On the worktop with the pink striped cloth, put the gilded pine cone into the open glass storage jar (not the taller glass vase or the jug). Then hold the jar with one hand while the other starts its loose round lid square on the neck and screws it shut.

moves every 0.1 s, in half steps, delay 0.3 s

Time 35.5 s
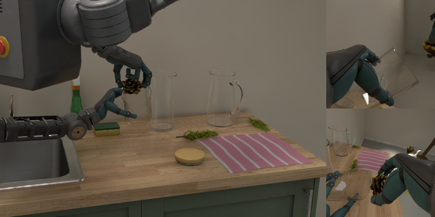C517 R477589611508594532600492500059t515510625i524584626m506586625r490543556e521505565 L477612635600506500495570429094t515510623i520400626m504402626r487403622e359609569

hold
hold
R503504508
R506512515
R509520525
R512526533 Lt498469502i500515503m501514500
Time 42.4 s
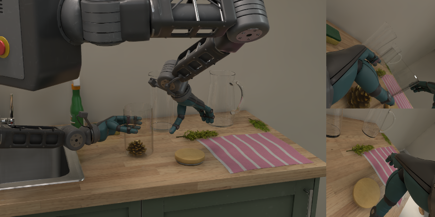C517 R523627610500600500570500571096t515464608i521630607m504630609r487629605e548528528 L479631626600504494494503400094t516510623i520400626m504402626r487403623e357608559

R497556504t500503502i500498502m500495504 Lt494470502r501508501
R497564504i500497502
R497558504t500503502
R498544502t500501501i500498501m500499500
R498528500t500504502i500496502m500497500
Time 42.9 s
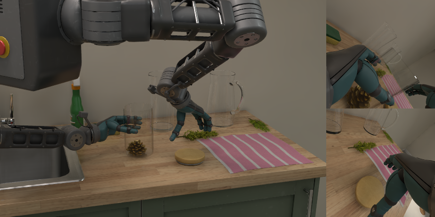C517 R523634611500600500570500571096t515471613i521621615m504621616r487621613e547533531 L479631626600504494494503400094t516510623i520400626m504402626r487403623e357608559

Rt500501500i500499500m500499500
R500504498i500502499m500501500
hold
hold
Lt494471502i500511503
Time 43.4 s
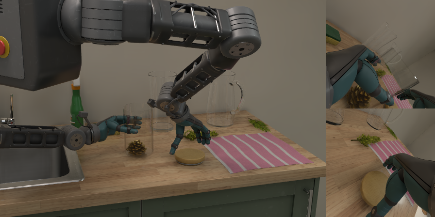C517 R522644611500600500570500571096t515475615i521616617m504618617r487620613e545539535 L479631626600504494494503400094t515510623i520400626m504402626r488403623e357608559

R498504500t500504503i500495504m500495504r500495503
R498512500
R498520500t500504503i500493504m500494504r500496503e494508513
R498524500i500492504m500494503r500496503
R500520500t500502501i500493504m500494503r500496503
R500516498t500503501m500494503r500495503
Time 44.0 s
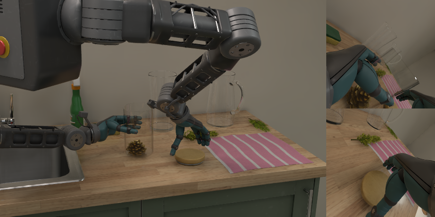C517 R522645611500600500570500571096t515478617i521615619m504615621r487616616e544540535 L479631626600504494494503400095t514511623i521399626m504402626r488403623e357608559

R500510498t500503502i500494503m500495502r500495503
Rt500503502i500498501m500495501r500495502
R498502498t500505503m500495500r500495502
Rt500506503m500495500r500495501
Rt500506502m500495500r500494500
